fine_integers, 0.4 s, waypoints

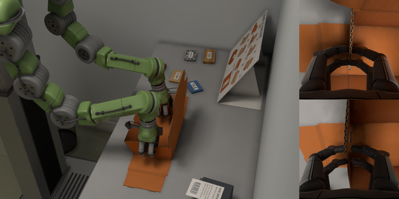R 508 -120 36, 0 0 -100, -4 100 0, 10, tips 19 -14 131, 18 12 131, -18 12 131, -18 -13 131. L 514 112 20, 20 1 -98, 4 -100 0, 0, tips 18 8 130, 18 -6 131, -18 -5 130, -18 4 129. Base. Camera 876 -1179 1253, -24 72 -65, 96 28 -4
50795,-12029,3587,-550,31403,16,1022,1863,-1409,13084,1842,1213,13078,-1842,1233,13072,-1842,-1261,13089,51392,11244,1974,-31232,-686,-3188,0,1753,785,13030,1842,-587,13066,-1842,-534,12962,-1842,434,12943,0,0,0

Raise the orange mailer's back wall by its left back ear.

50846,-11683,3579,-558,31398,20,0,1864,-795,13100,1842,428,13085,-1842,448,13079,-1842,-397,13109,51242,11247,1619,-31250,-626,-3044,0,1792,-1129,11595,1942,2398,10173,-1842,2282,10464,-1842,-2356,10460,-2,-6,-1
